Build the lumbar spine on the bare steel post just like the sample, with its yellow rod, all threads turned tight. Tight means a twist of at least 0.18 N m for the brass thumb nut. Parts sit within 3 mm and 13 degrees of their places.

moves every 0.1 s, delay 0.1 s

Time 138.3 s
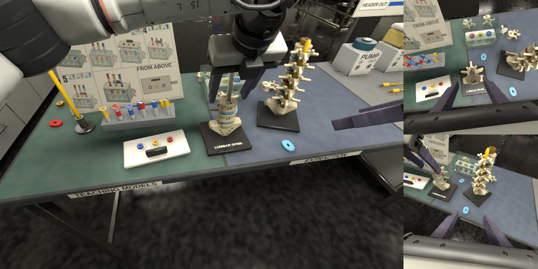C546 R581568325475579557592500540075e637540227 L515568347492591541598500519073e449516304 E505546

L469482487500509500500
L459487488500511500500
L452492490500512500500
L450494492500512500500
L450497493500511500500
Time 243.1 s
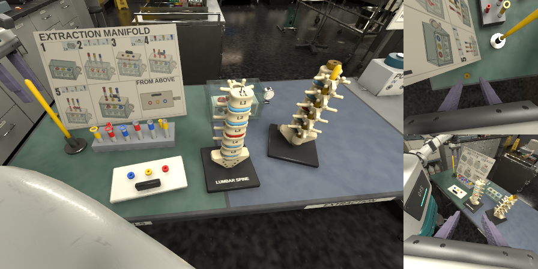C546 R561528268449569551571499571065e620515171 L366587373503600501509500400051e382538301 E530546

L497532509500500503500
L500522504
L500511502
L500504501
hold
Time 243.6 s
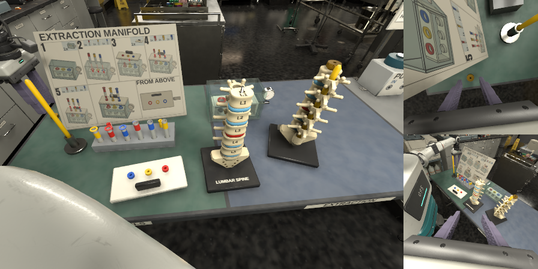C546 R561528268449569551570499571065e620515171 L365600376500600500509500400051e385543304 E530546

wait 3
L500501500
L500507500
L500513501
L500518501
L501522501
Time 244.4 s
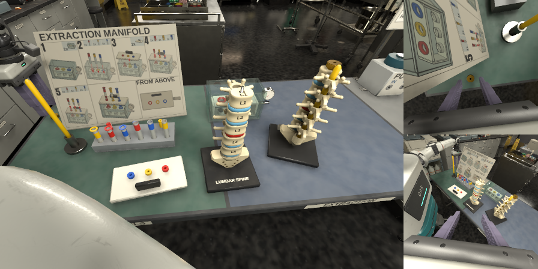C546 R561528268449569551570500571065e620515171 L365603376500600500509500400051e385543304 E530546

L500518501
L500512500
L500507500
hold
hold
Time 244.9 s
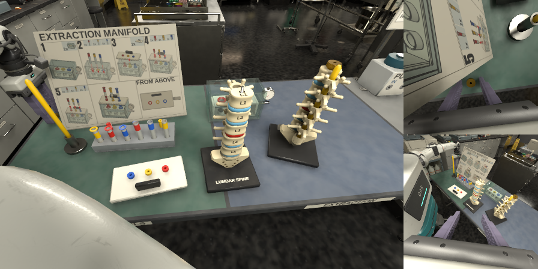C546 R561528268449569551570500571065e620515171 L365611376500600500509500400051e385545304 E530546

hold
hold
L500500500499500500460
L500500500499500500460
L500500500500500500460
L499500500500500501460
